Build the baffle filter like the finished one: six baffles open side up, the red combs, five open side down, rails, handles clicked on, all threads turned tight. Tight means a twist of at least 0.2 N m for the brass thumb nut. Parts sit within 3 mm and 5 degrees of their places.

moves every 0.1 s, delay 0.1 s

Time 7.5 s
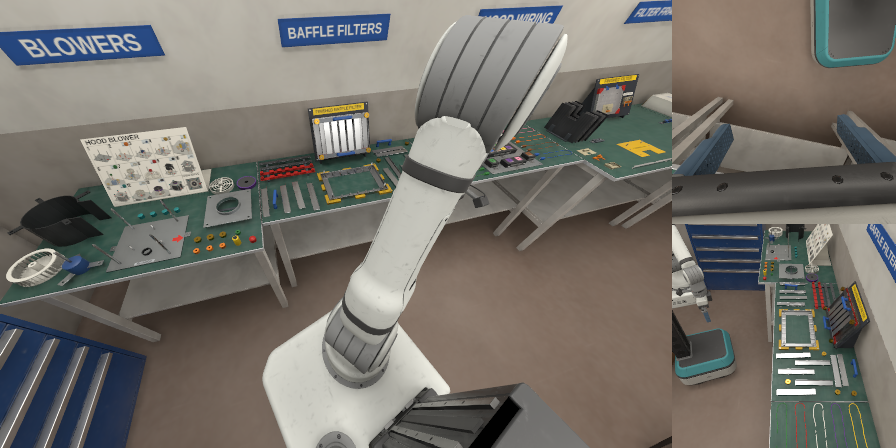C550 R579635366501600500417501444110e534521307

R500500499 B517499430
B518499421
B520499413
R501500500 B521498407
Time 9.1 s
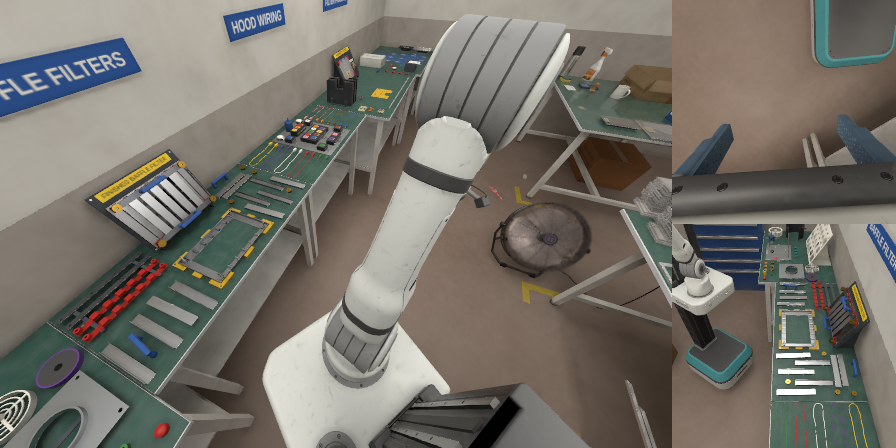C550 R580634366501600501416502445110e535520310

R497496493 B520498419
B522493426
R502506510 B518496435
B515499438
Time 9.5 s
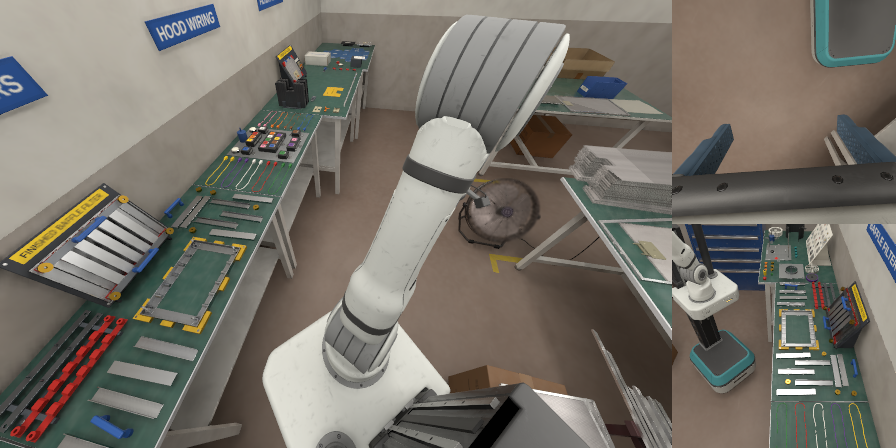C551 R579637365500600500417500445110e533521304

B516495443
B514495451
B510498459
R498496495 B508497463
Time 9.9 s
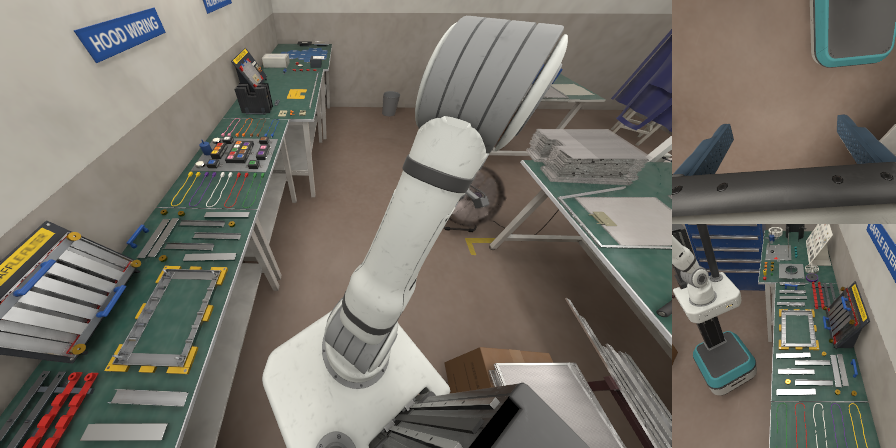C551 R579636365500600500417500445110e533521305

R500499500500499500500 B507495470
B504496475
R499500499 B502496483
hold
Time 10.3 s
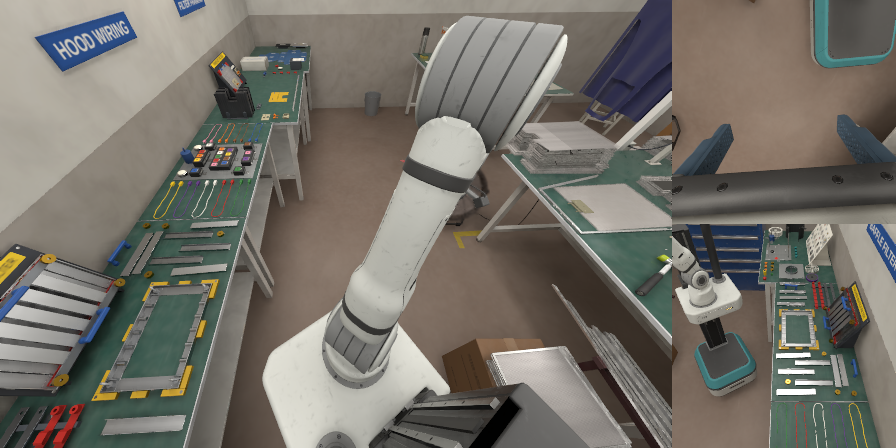C550 R579635366501600500417500444110e534521307

B506495493
B516495492
B527496494
B536498500
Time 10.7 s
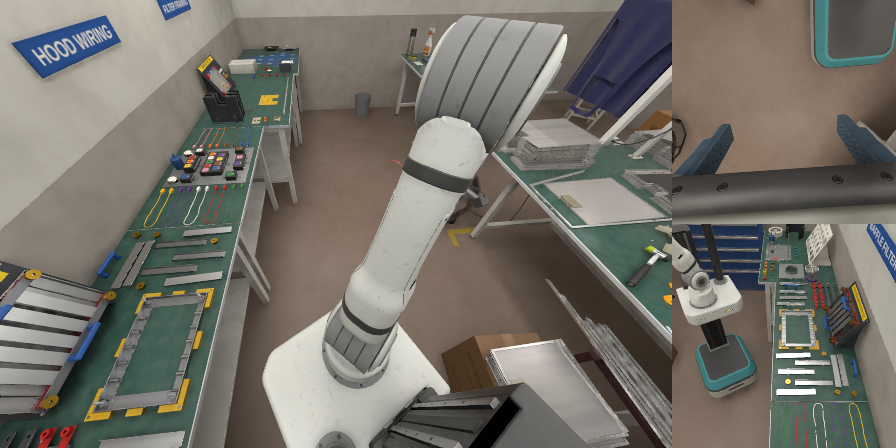C550 R579635366501600500417501444110e534521307

B542499499
B546499494
B547499491
B546500490
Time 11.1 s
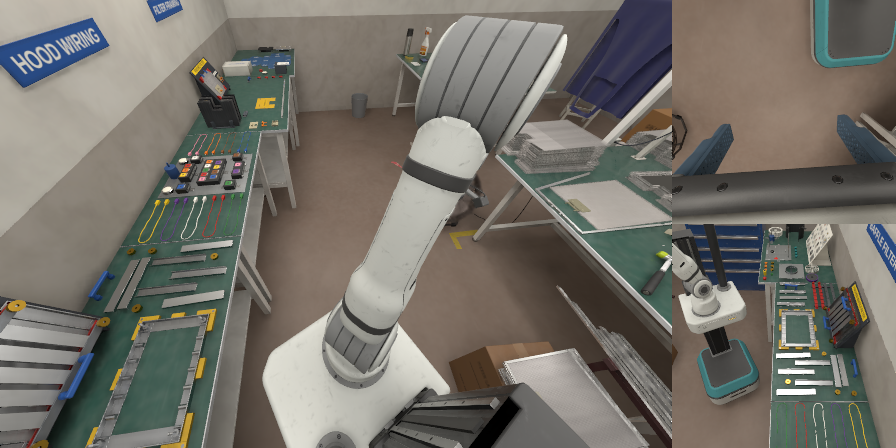C550 R579635366501600500417501444110e535521305

B541500491
B533500492
B524499495
B513499500
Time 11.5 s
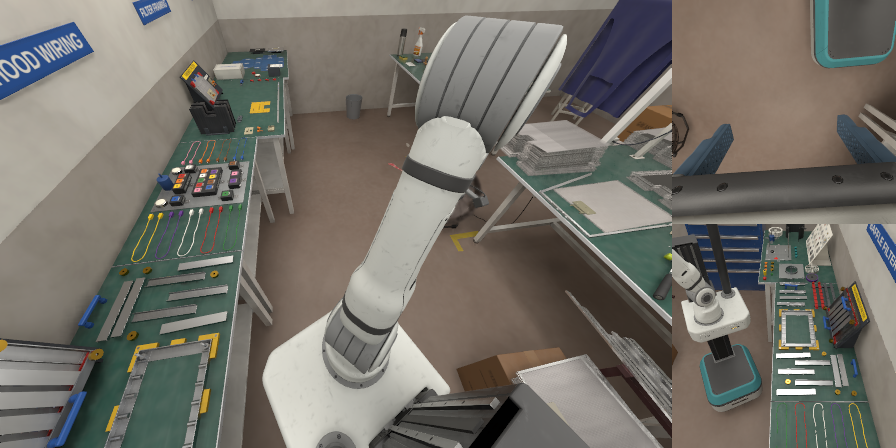C550 R579636366501600500417501444110e535521306

B504499505
B501499511
B502499522
R498500501 B503499534
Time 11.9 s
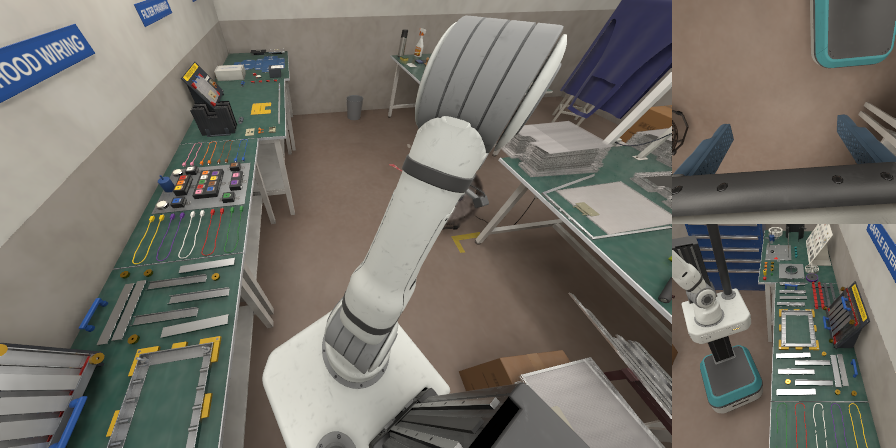C550 R579635366501600500417501444110e534521308

B503498547
R500500500 B504499559
B506499572
R498500501 B507499584
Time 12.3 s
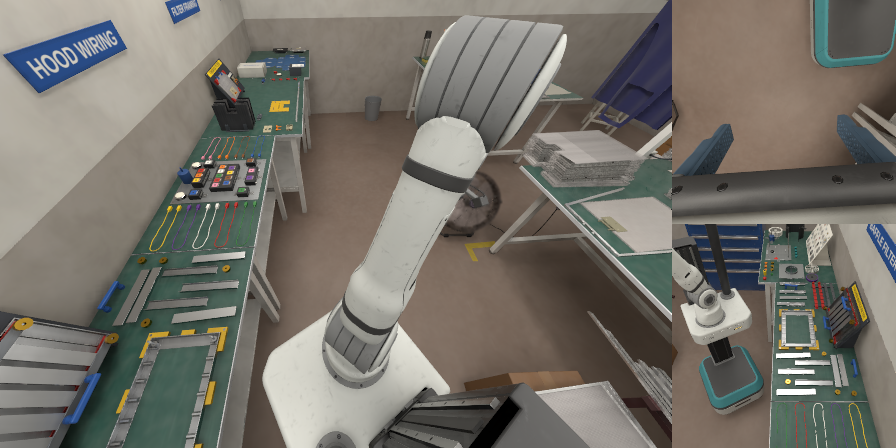C550 R579635366501600500417501444110e533521308

B508499594
B509499603
B510500609
R498500501 B510499616
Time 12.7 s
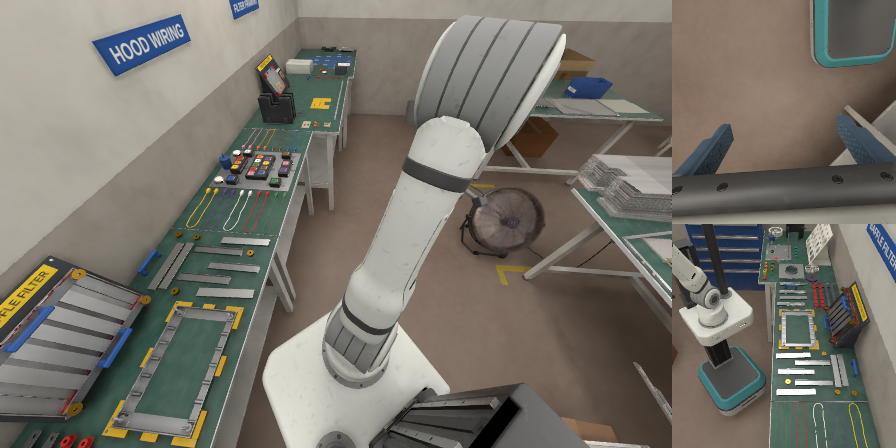C550 R579635366501600500417500444110e535521307

B510499620
R501500500500499500500 B511501623
B511500623
B508497621
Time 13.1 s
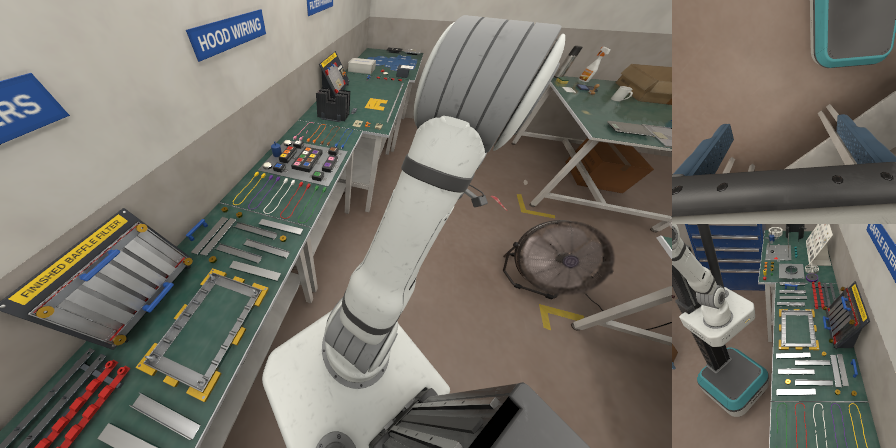C550 R579635366501600500417501443110e536521306

B511502614
B512504608
B509499600
B508501592
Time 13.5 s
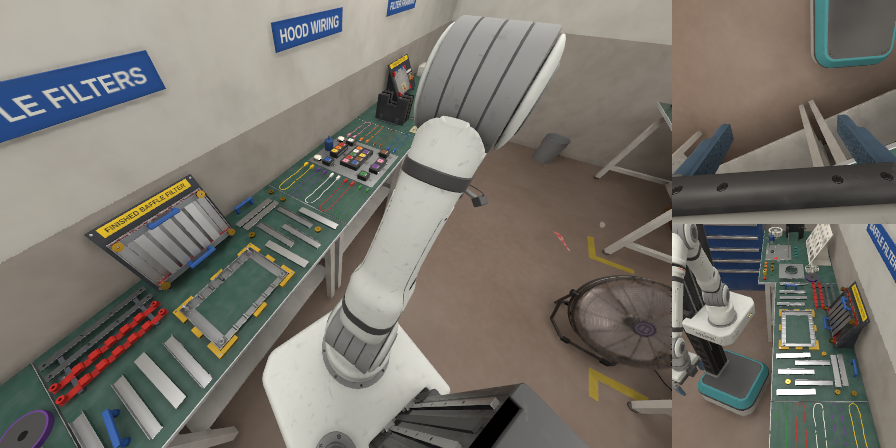C550 R579635366502600500418501443110e537520306

B510505579
R493498500 B508502572
B506501564
R505501499 B506503552
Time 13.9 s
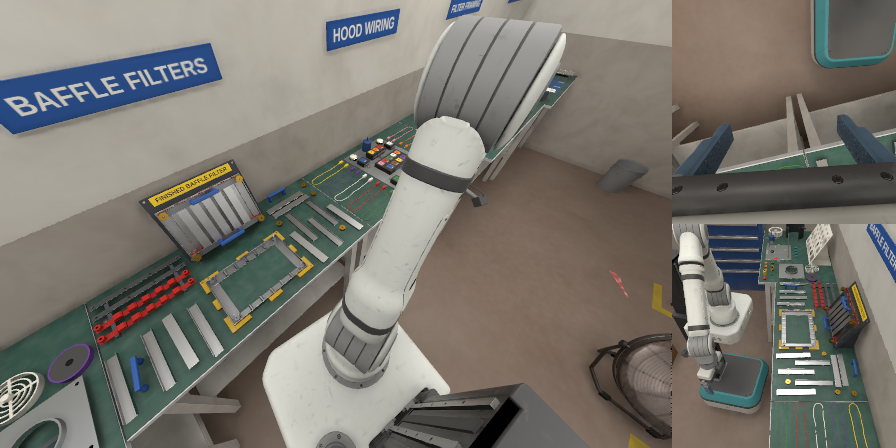C550 R579635366501600500418501443110e534521307

B504503543
R500500500500501500500 B502502532
hold
R500500500
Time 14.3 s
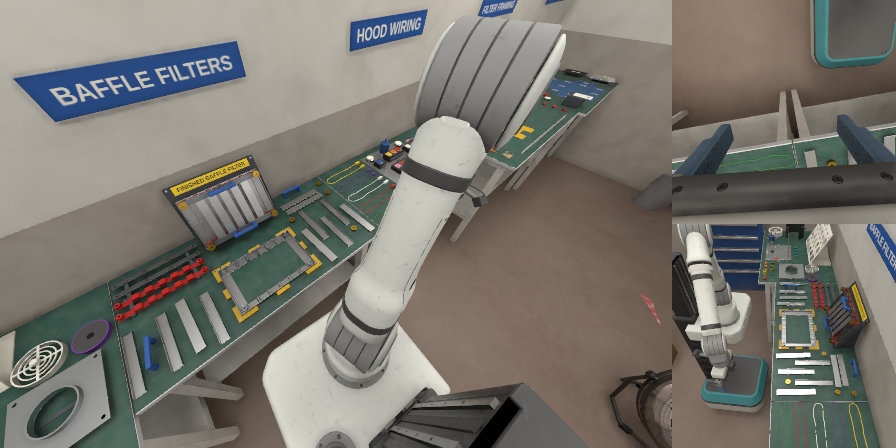C550 R579636366501600500417500444110e533521308

R499499500
hold
hold
hold
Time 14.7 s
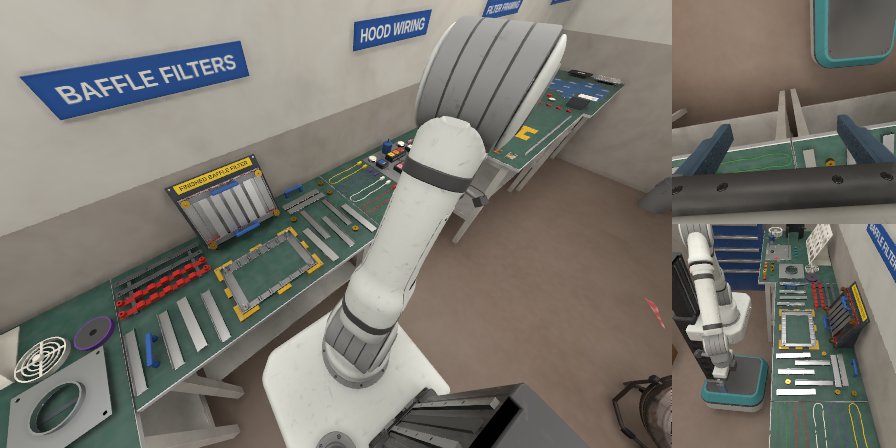C550 R579635366501600500417500444110e533521308

hold
hold
hold
hold
B500500500
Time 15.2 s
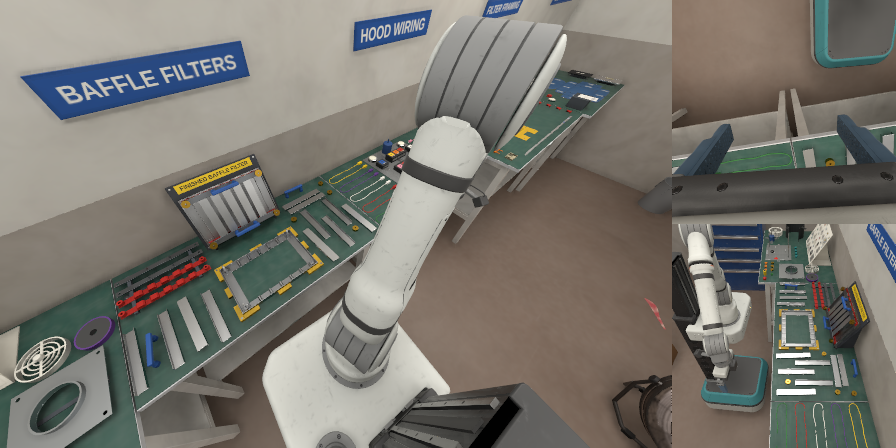C550 R579635366501600500417501444110e534521308

B502500506
B507500520
R499500501 B512500536
B514500542
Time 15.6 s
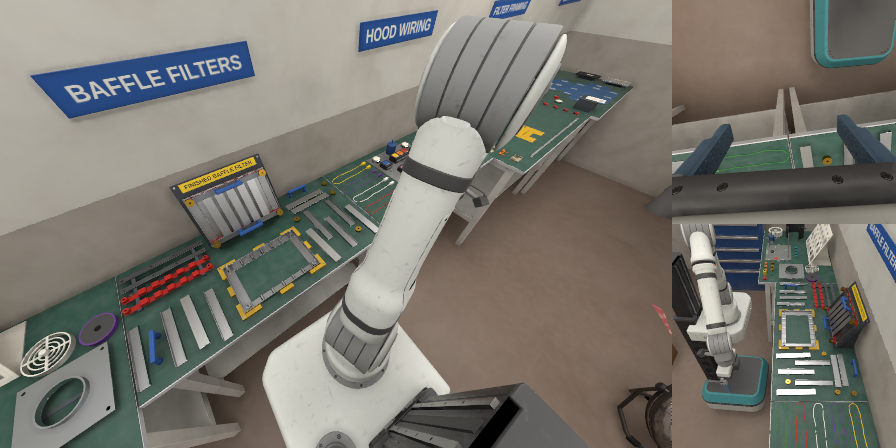C550 R579635366501600500417501444110e534521307

B510499536
hold
hold
hold
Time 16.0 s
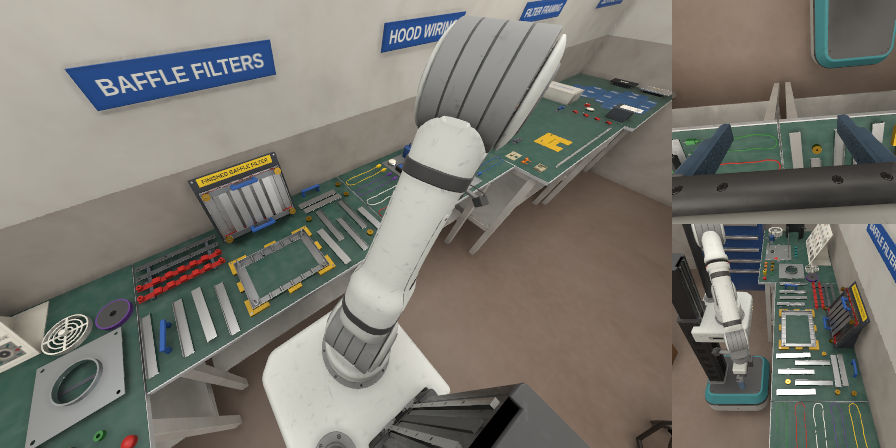C550 R579635366501600500417501444110e534521307

hold
hold
hold
hold
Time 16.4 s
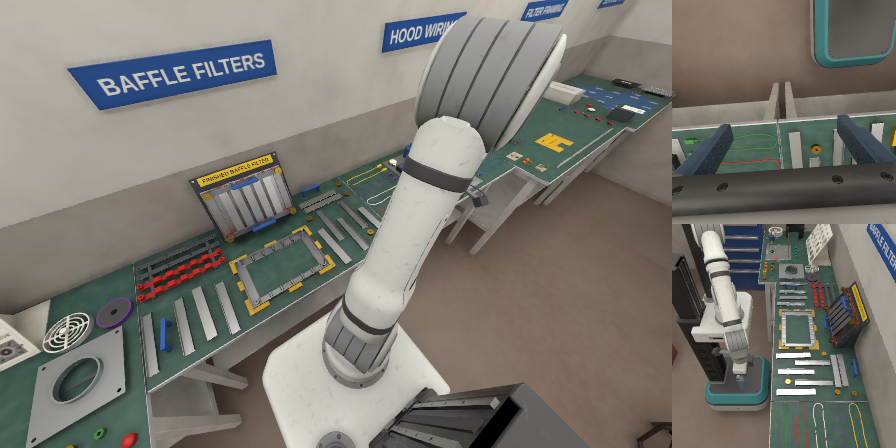C550 R579635366501600500417501444110e534521308

R494504505500500500460 B500500500
R486510512500500500460
R476519522500500500460
R469525529500500500460
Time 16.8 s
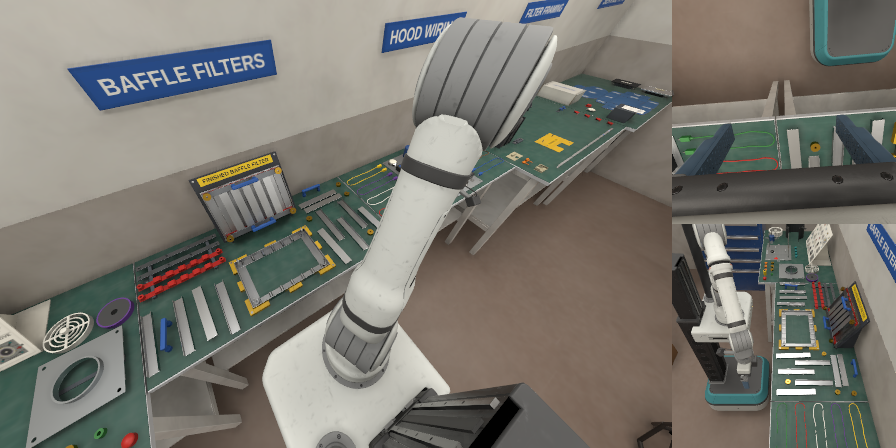C550 R575638369501600500417501444103e534521309

R464528532500499500460
R463528533500499500460
R463528533500500500460
R463528533500500501500
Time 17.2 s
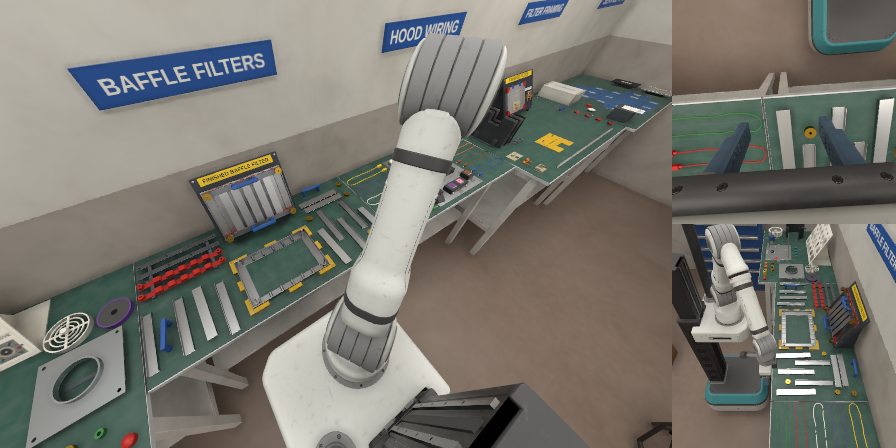C550 R560650383501600499417500444067e532526322

R463528533
R463528532
R463528533501499500500
R464528533
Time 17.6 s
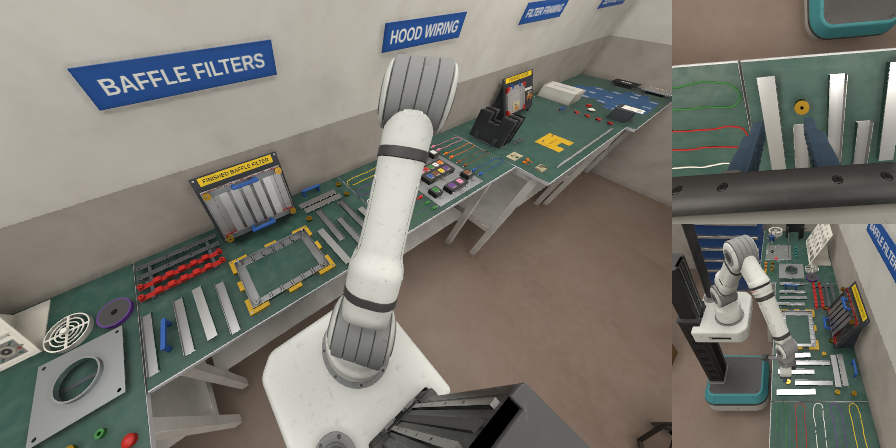C550 R545662397500600499418500443041e529533336

R464528533
R466526531
R473521524
R482514516
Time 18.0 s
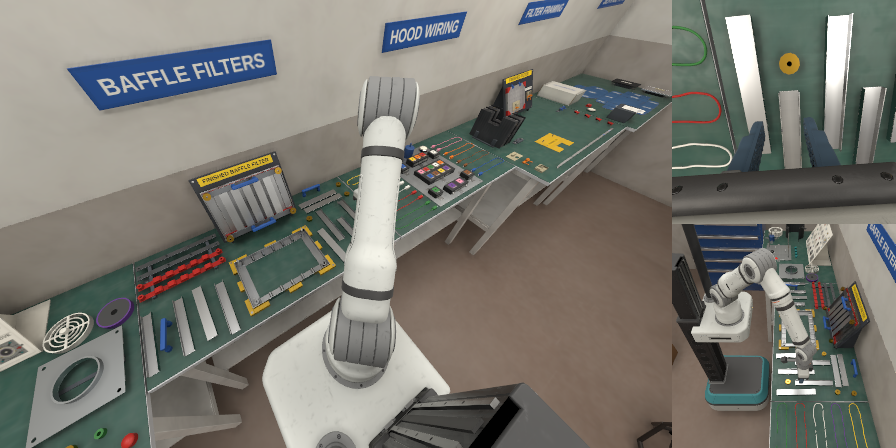C550 R530673411501600500418500443041e522544349

R491506508
hold
hold
hold
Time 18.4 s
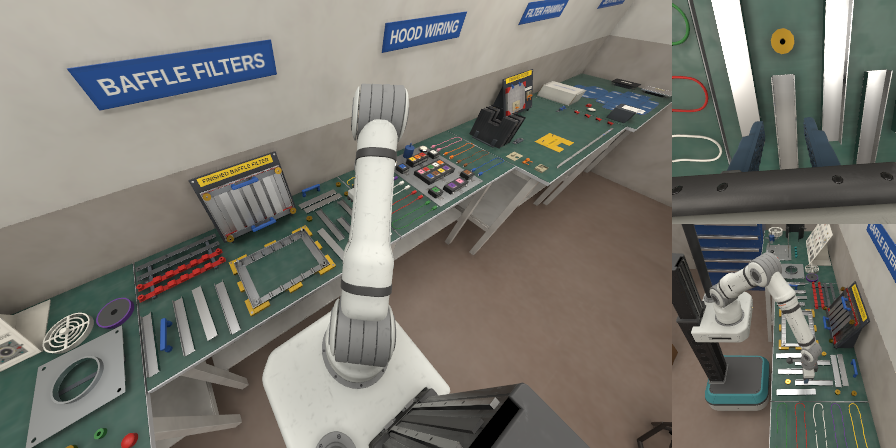C550 R526676414500600500418500443041e520548353

hold
R498507503
R495516506500501500500
R494526507500502500500
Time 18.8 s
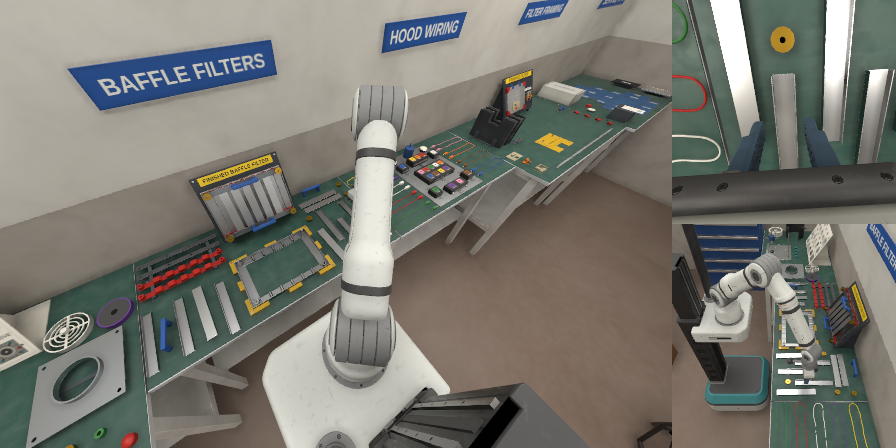C550 R526678415500600500418500443041e520548354

R494531506
R497527504500501500500
R499518502
R500508500
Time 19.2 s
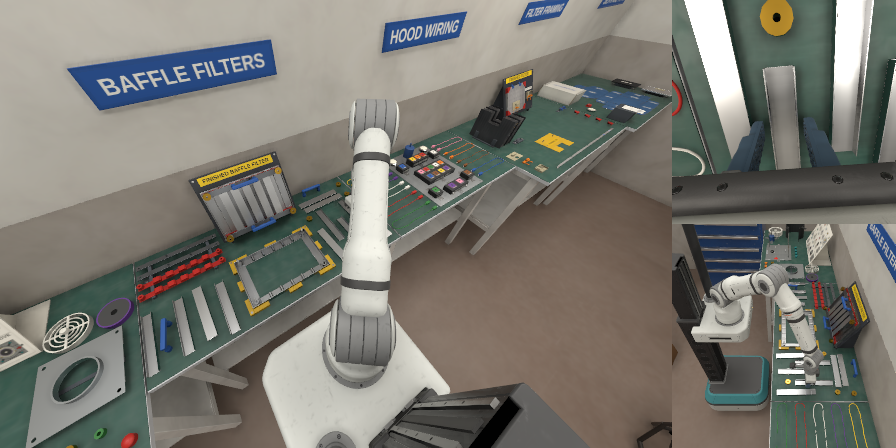C550 R524689417500600500417500445041e519556360

hold
hold
R500500500500500500483
hold
hold
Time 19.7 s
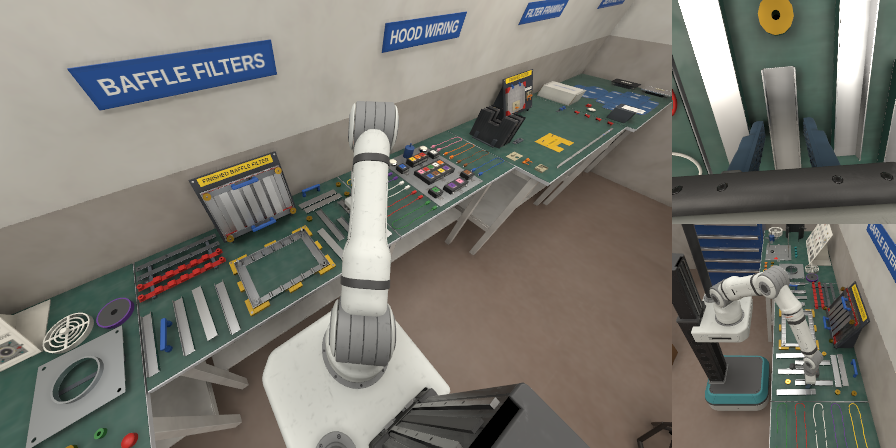C550 R524691417500600500417500445036e519558362

hold
hold
hold
R500491500
R499482498
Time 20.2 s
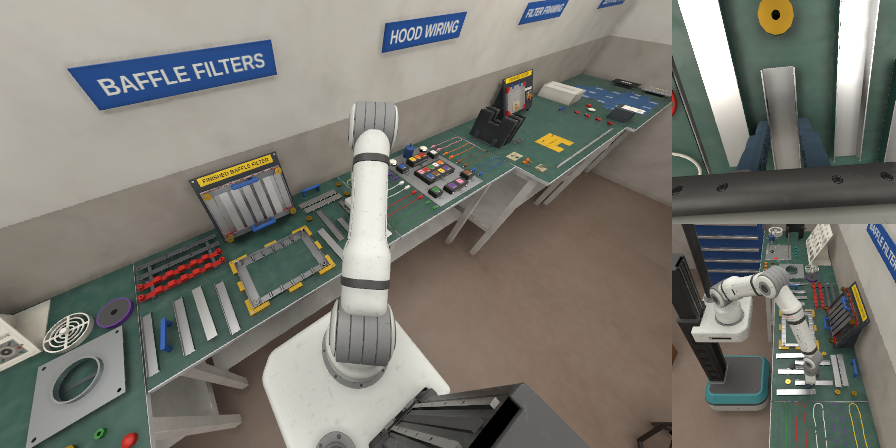C550 R524690417500600500417500445029e519558362

R490474489
R480474478
R471481469
R466491463
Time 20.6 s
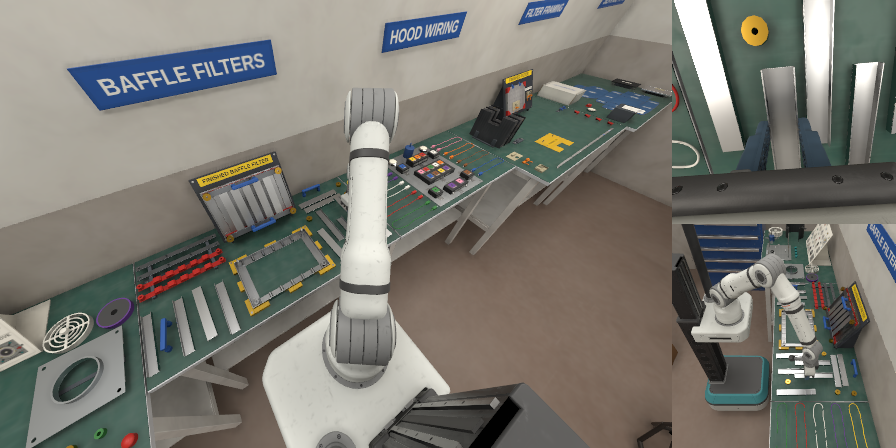C550 R518680411500600500417501445029e516550356

R463496461
R463496461
R464496461
R464496461
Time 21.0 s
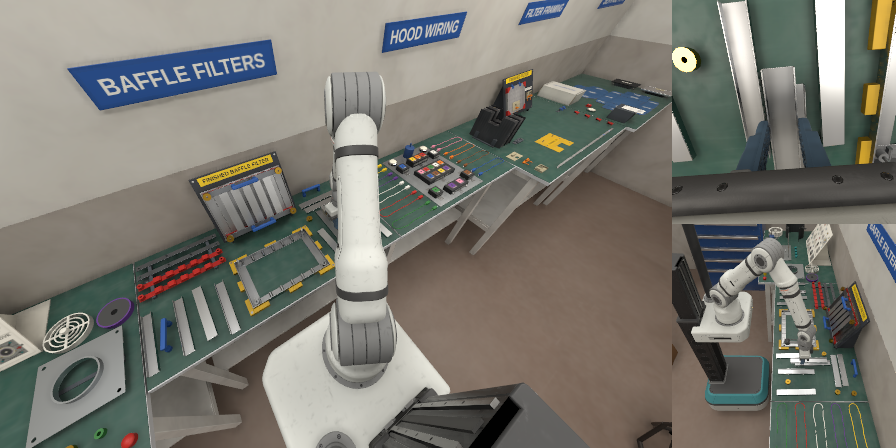C550 R503679395501600500417501445029e507541348

R463496461
R463496461
R464496461
R464496461
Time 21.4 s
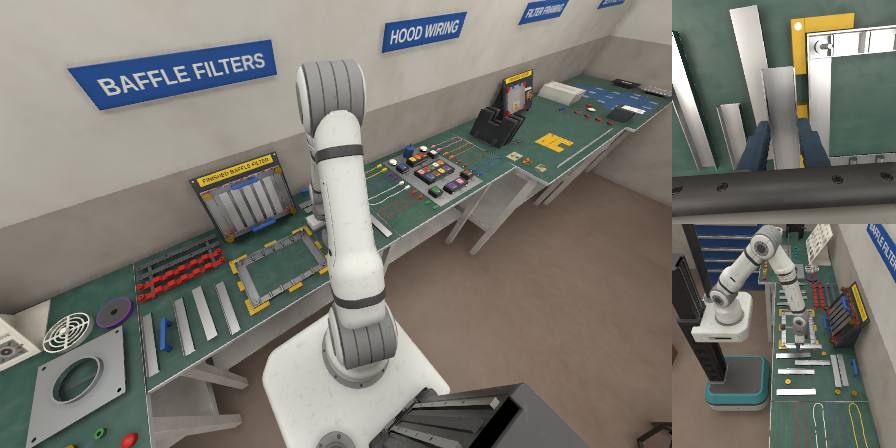C550 R487677378500600500417500445029e498536340

R464496461
R464496461500499500500
R464496462
R466497463
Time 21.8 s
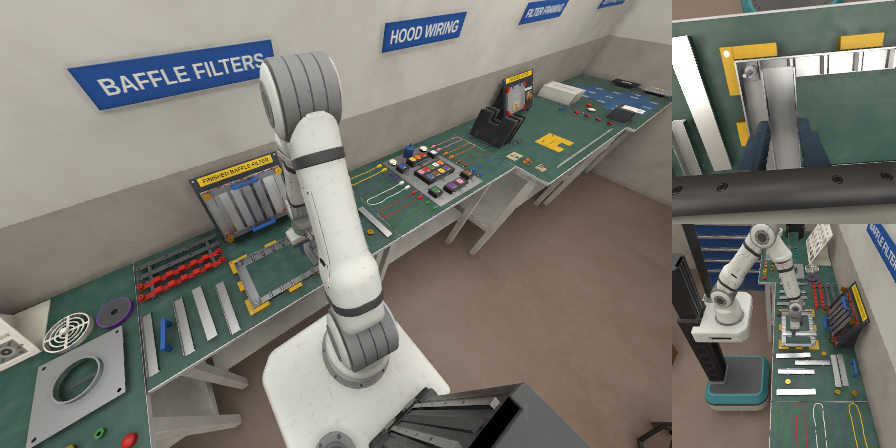C550 R472676362501600500417501444029e488532331

R473497472
R482498482
R492499491
hold
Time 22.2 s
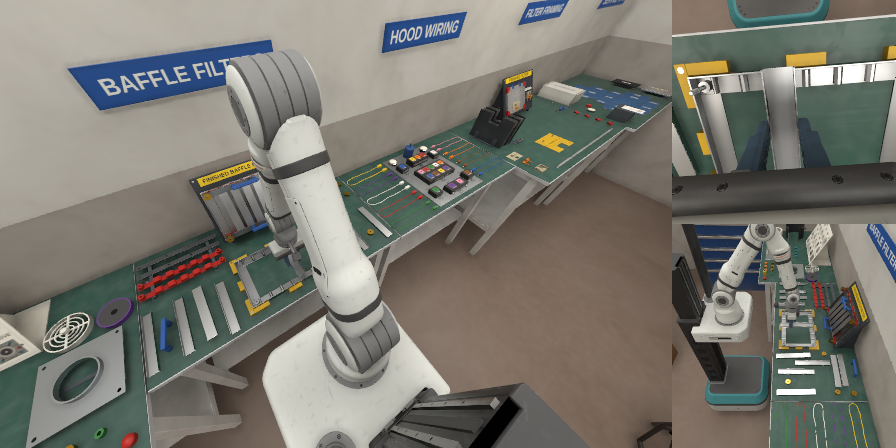C550 R461675351500600500417500444029e481530324

hold
hold
hold
R497506502
R494514503500501500500
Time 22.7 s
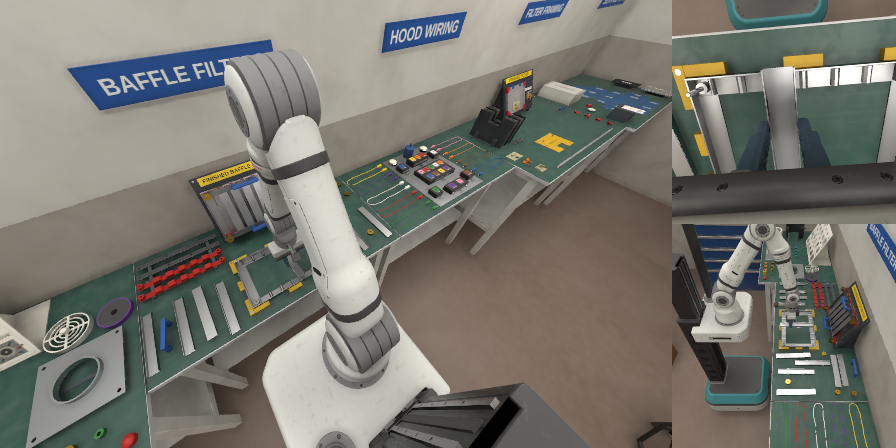C550 R461675351500600500417500444029e481530323

R491524504
R491528504
R495525503
R499518501
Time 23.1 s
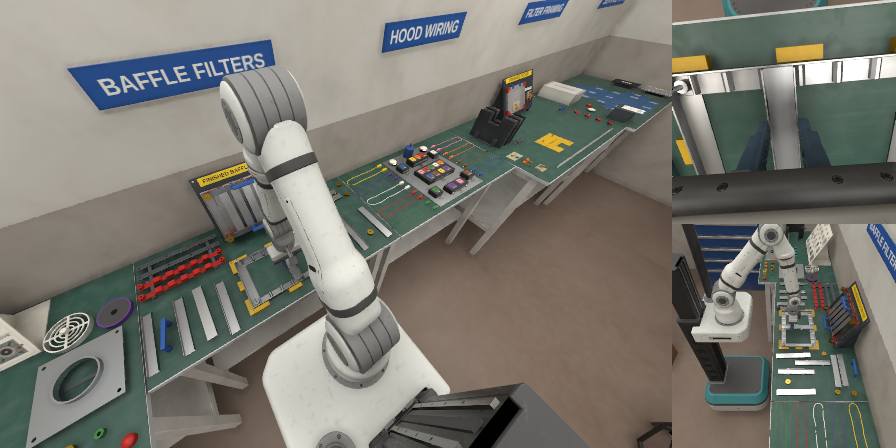C550 R458684353500600500417500445029e474536330

R500512500
R500509500
R500506500
hold
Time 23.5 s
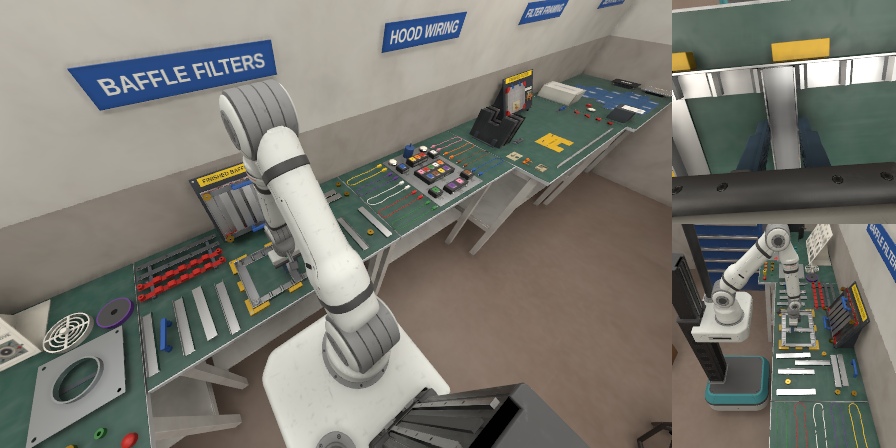C550 R458690353500600500417500445029e471541335

hold
R500500500
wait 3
R500500500500500500510
R500500500500500500503
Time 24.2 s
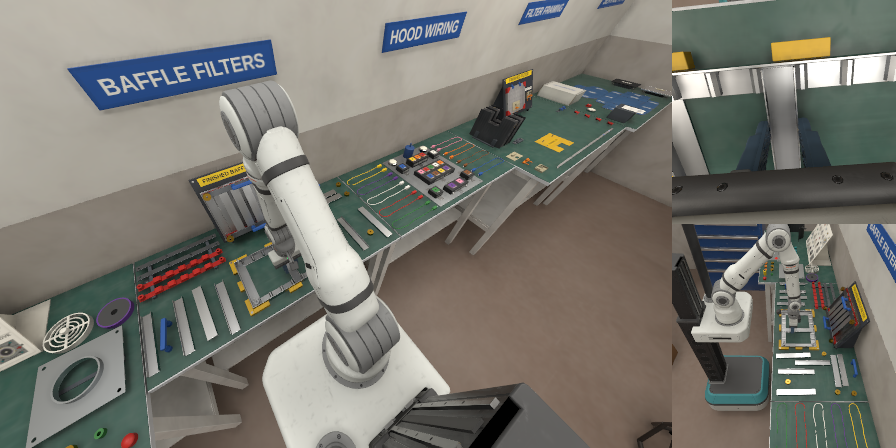C550 R458690353500600500417500445029e471541335

R500497500
R500490500
R498480497
R492468491
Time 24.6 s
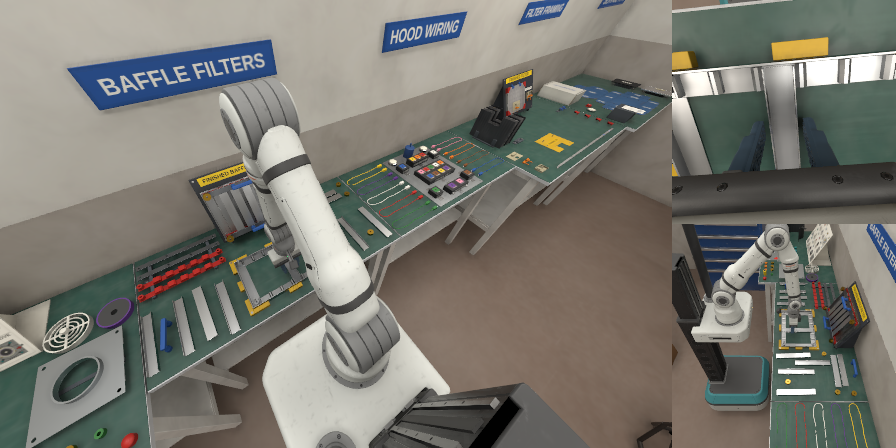C550 R458687353500600500417500445039e472540334

R483465483
R473475473
R466489465500500500508
R463497463
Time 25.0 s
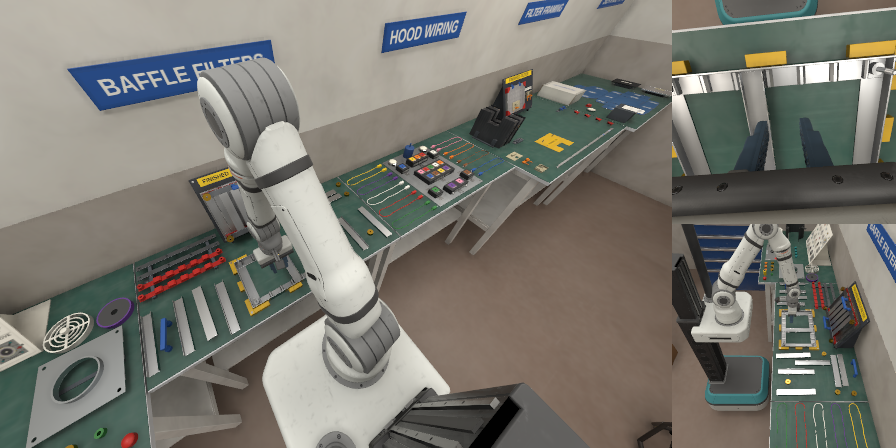C550 R449676344500600500417500445032e473531321

R463499462
R462500462
R462501462
R462501462
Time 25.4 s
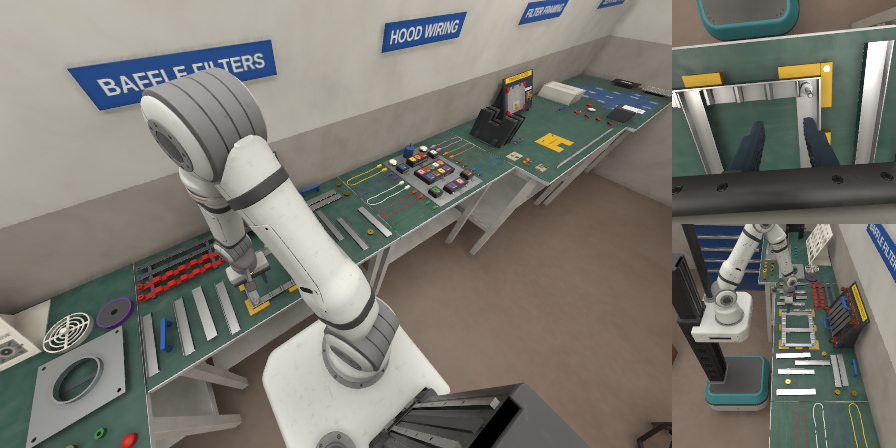C550 R433675328500600501417501445040e465531310

R462502462499501500500
R463506463
R468510468
R479513479
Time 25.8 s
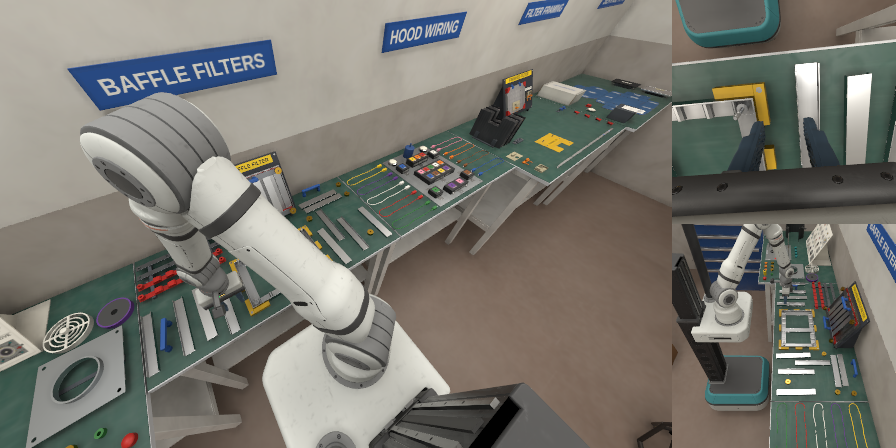C550 R417677313501600500416501445040e456534300

R489512489
hold
R499502499
hold
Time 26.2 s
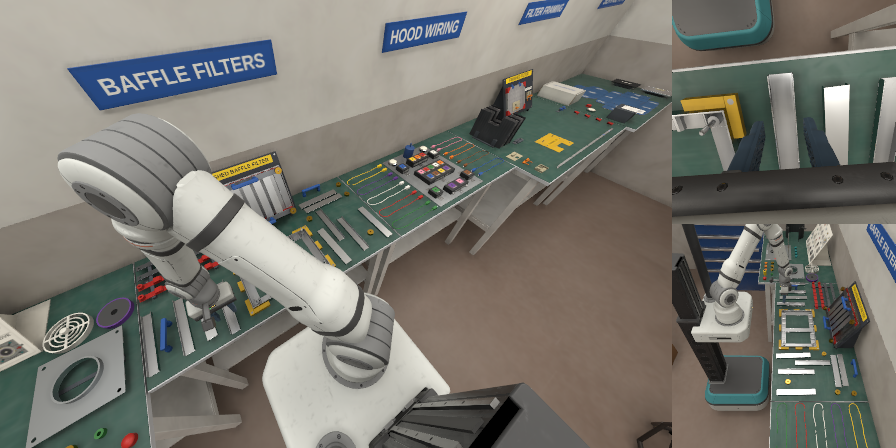C550 R413681308500600500416500445040e450538297

hold
R498504504
R496510506
R496518506
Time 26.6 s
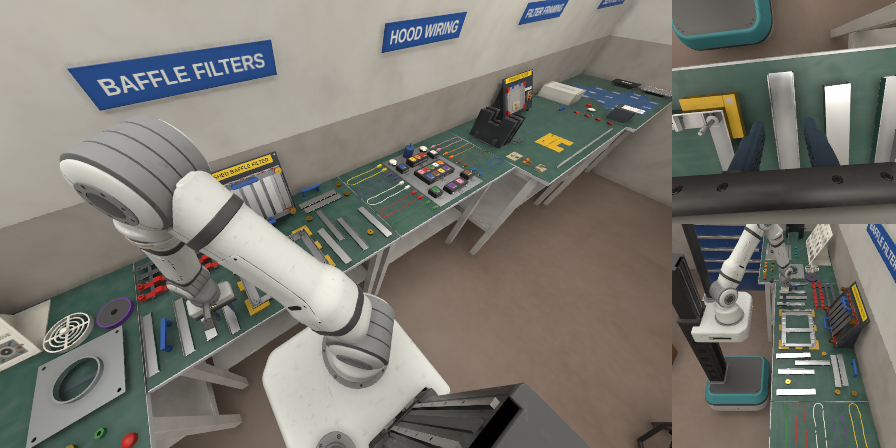C550 R412682309500600500416500445040e449538298

R497522505
R498519503
R499513501
R501506500
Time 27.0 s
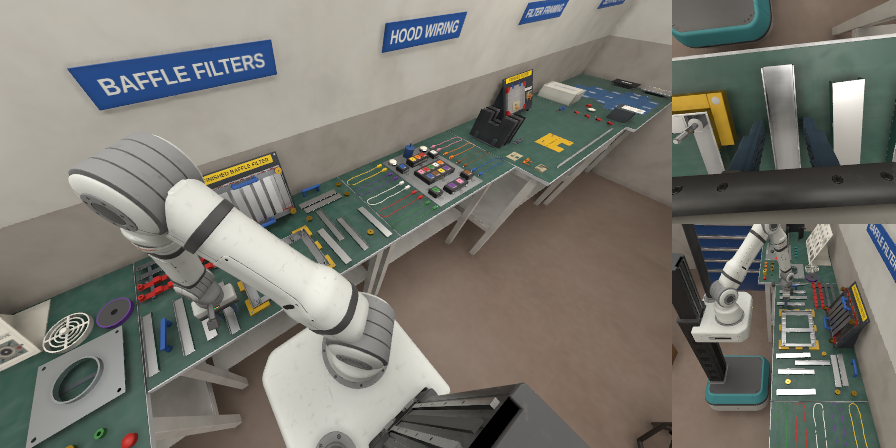C550 R411690311500600500416500445040e443544301

hold
R500500500
R500500500500499500484
hold
hold
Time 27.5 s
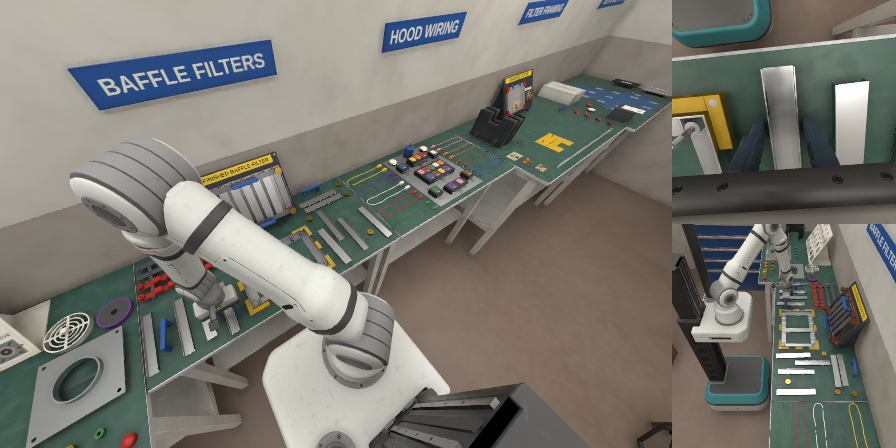C550 R411691311500600500416500445040e442546301

hold
hold
hold
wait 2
R500492500
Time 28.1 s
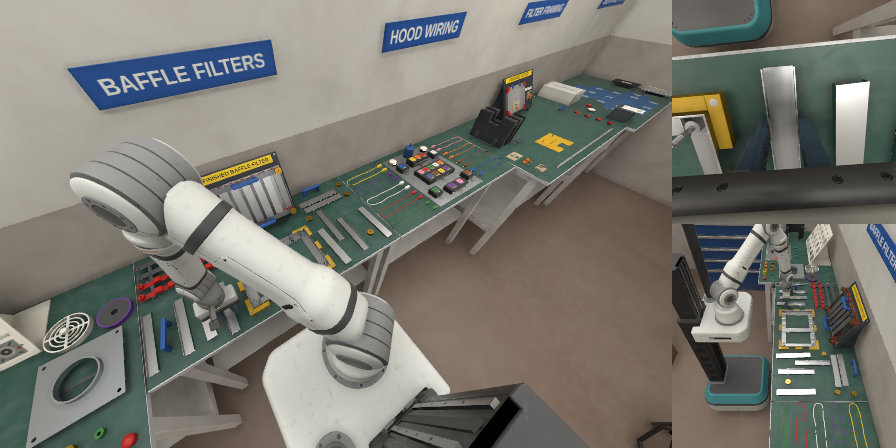C550 R412691311500600500417500445029e442545301

R501482501
R506470505
R513464512
R523472523
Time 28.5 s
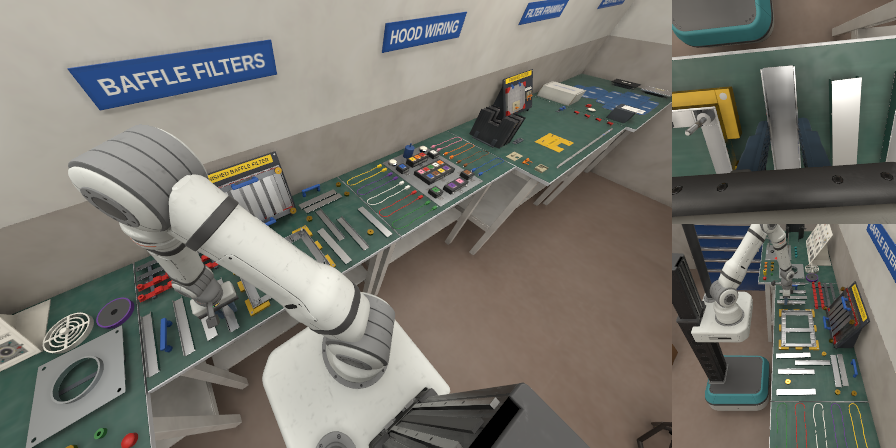C550 R413684312500600500417500445029e447540301

R532486531
R536496536
R537500537501500500500
R538501536
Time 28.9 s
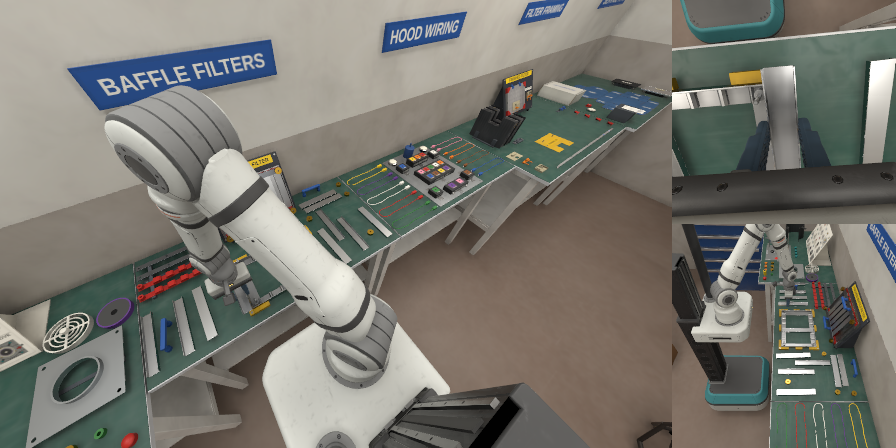C550 R425677324500600499417500445029e459533306

R538501536
R537501536
R535502534
R526501526
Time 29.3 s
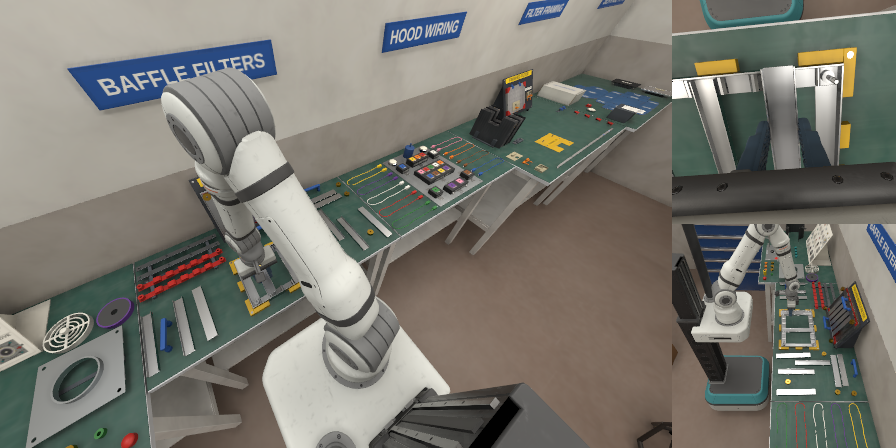C550 R439677337500600500417500445029e467532317

R517501518
R508500509
hold
hold
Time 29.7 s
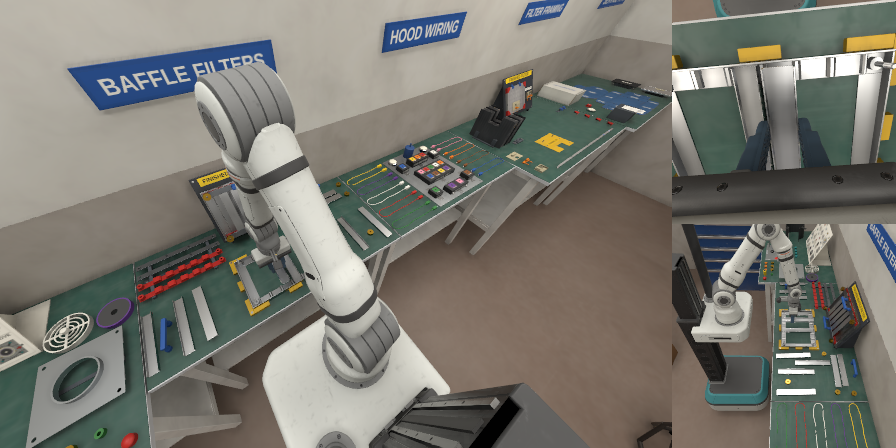C550 R449678347500600500417500445029e472533322

hold
R500506500
R500512500
R500519500
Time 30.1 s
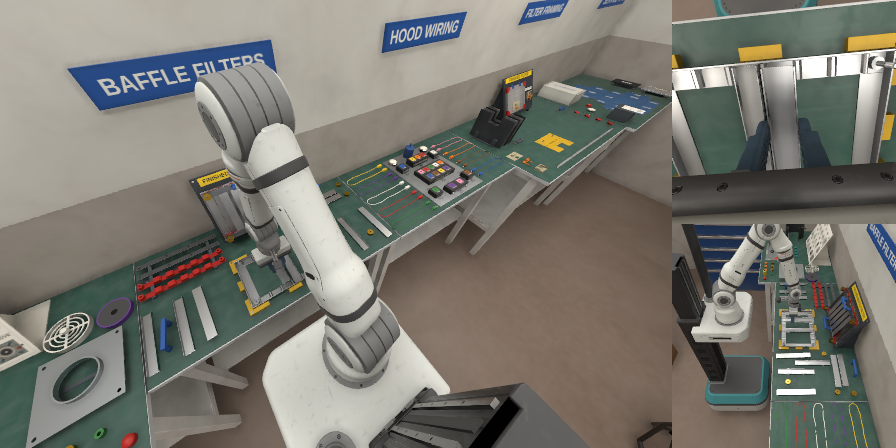C550 R449678347500600500417500445029e471533323

R500523500
R500520500
R500514500
R500510500
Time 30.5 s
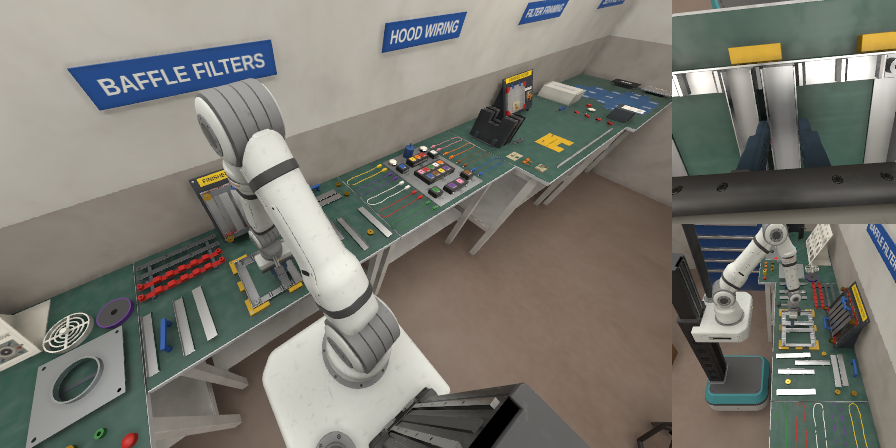C550 R449687347500600500417500445029e466539328

R500509500
R500505500
hold
hold
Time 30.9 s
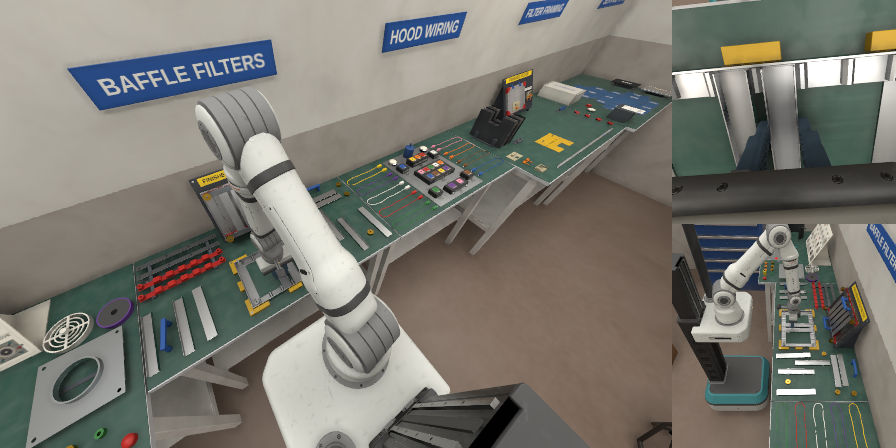C550 R449691347500600500417500445029e464542330

R500501500500500500510
R500501500500500500503
R500497500
R500489500
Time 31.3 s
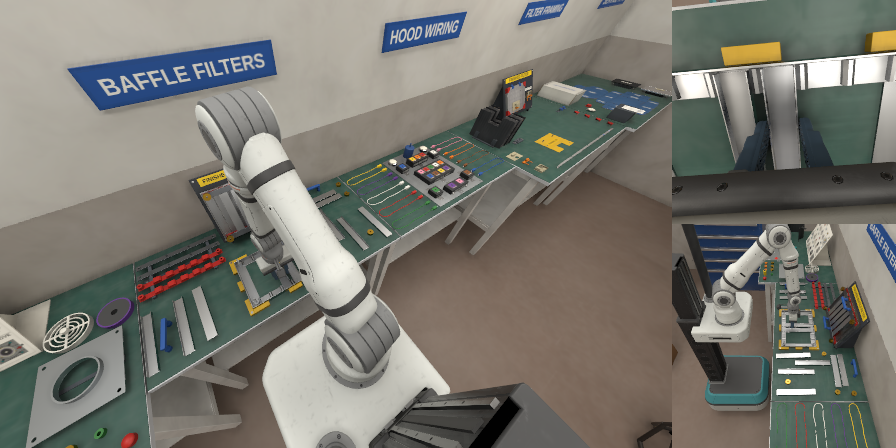C550 R449691347500600500417500445032e464542330

R503476502
R507464507
R515464516
R525475526
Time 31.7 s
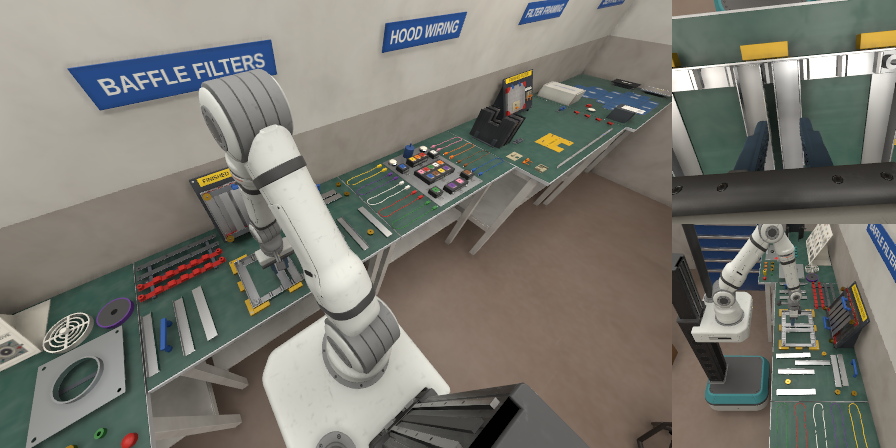C550 R451679349500600501417500444032e470535325

R532489533500500500508
R535499537
R536504537
R536505537500500500500
